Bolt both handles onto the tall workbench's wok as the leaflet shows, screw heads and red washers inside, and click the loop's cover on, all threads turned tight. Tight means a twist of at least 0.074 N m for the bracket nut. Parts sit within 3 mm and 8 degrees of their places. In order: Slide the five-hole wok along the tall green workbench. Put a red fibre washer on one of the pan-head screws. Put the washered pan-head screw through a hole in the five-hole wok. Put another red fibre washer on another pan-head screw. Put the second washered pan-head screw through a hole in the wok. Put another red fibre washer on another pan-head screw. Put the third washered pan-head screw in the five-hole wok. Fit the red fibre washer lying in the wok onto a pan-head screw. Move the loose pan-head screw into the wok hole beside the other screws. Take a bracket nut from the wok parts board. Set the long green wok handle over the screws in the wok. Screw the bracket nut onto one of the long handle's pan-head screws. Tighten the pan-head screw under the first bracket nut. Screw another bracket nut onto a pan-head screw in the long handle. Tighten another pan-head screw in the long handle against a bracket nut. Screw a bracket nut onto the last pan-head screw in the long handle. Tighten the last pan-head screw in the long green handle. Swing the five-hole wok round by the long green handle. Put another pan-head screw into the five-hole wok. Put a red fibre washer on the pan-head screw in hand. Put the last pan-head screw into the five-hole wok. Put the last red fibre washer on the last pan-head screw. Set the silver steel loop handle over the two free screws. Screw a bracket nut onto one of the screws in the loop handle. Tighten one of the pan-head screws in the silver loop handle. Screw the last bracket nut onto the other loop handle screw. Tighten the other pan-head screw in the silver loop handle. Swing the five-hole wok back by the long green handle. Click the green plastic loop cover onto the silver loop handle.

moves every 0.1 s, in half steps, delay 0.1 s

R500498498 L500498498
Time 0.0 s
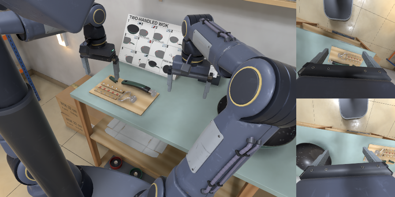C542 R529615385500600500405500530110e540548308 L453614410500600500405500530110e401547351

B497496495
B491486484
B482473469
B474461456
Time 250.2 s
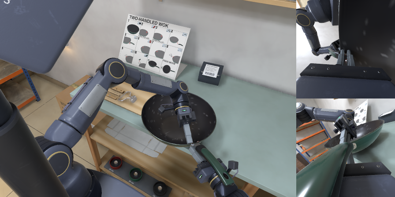C542 R538667366455502589585532542007e592620256 L537665368514538408512591539008e463605401

hold
hold
L498498498500500500500
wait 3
L496498499500500500505
hold
hold
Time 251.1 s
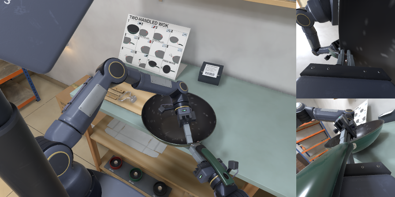C542 R538667366455502589585532542007e592619256 L537665368514538408512591539008e463605401

R498498500
hold
L498498500492490526500
L496496501481474566500
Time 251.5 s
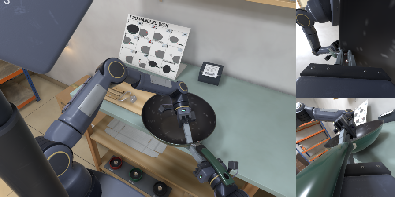C542 R538667366455502589585532542007e592619256 L537665368514537408512591539013e463605401

L496494501473462596500
L498492500468460605500
L500492498466458606500
L502492498468458605500
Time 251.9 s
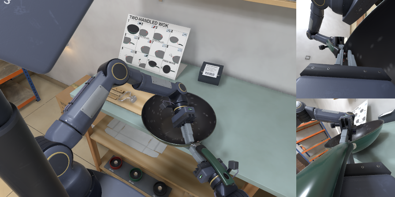C542 R538667366455502589585532542007e592620256 L537664368516530406452586519013e465605399

L504494499468458607500
L504496499468460605497
L504498501467458608500
L504496501468458605500
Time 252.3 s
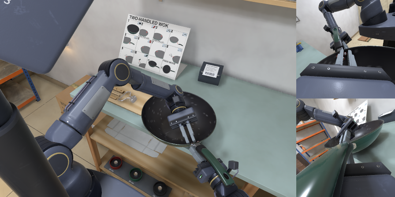C542 R538667366455502589585532542007e592620256 L538663368524522406406529483013e466602398

L502498502476468582500
L498498500489486539500
hold
hold
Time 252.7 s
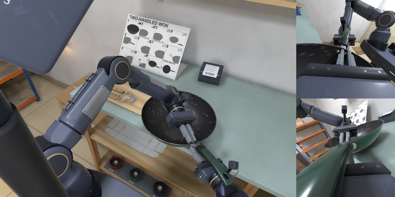C542 R538667366455502589585532542007e592620256 L539663369532522408412472462010e467598396

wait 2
L500500498
hold
L501500496
L499500496
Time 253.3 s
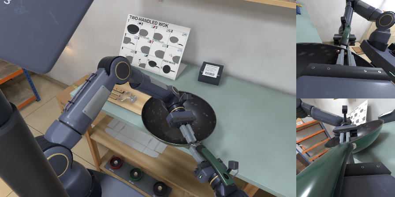C542 R538667366455502589585532542007e592620256 L539663369532522408412472462010e467598396

hold
R496498501 L498500498500500500496
hold
hold
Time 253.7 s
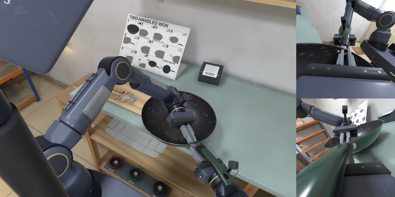C542 R538667366455502589585532542007e592620256 L539663368532522408412472462010e467598396

hold
L497500496503502491500
L495498497513516457500
L493498495524532420500
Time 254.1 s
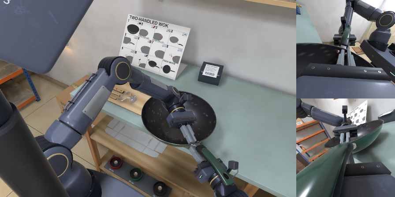C542 R538667366455502589585532542007e592620256 L539663368532522408411474463008e467598396

L491500496530540397500
L491500496532540393500
L491502497532542393500
L493504495532542393500
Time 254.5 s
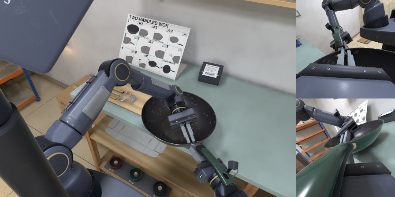C542 R538667366455502589585532542007e592620256 L538663368523523406409539487006e466603398

L493504493530542397500
L495502493520528431500
L497500492507512470500
hold
